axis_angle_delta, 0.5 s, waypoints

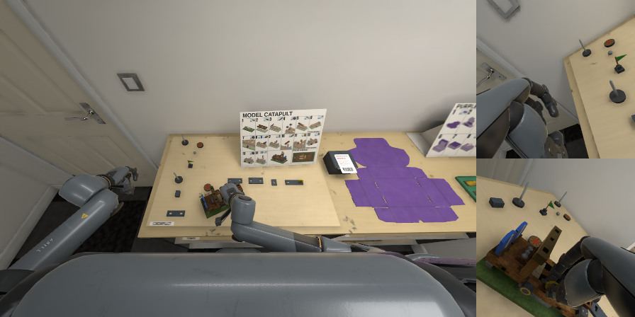R 371 47 80, 6 3 -100, 90 42 7, 0, tips 16 40 124, 24 56 125, 6 56 124, -14 43 56. L 393 421 183, 0 0 -100, -96 -26 0, 10, tips 17 -28 108, 26 -65 109, 6 -44 75, -13 -40 66. Base. Head 0 56. Camera 121 0 773, 56 0 -83, 0 -100 0

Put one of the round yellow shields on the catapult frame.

right position: 0.0 0.0 0.0; gripper: 1.3; thumb: 0.0 -0.9 0.0; index: 0.1 0.7 0.0; middle: 0.0 0.8 0.0; ring: 0.0 -0.1 0.2
left position: 0.0 0.0 0.0; gripper: 1.1; thumb: 0.0 0.1 0.0; index: 0.0 0.0 0.0; middle: 0.0 0.0 -0.1; ring: 0.0 0.0 0.0
base: 0.0 0.0 0.0
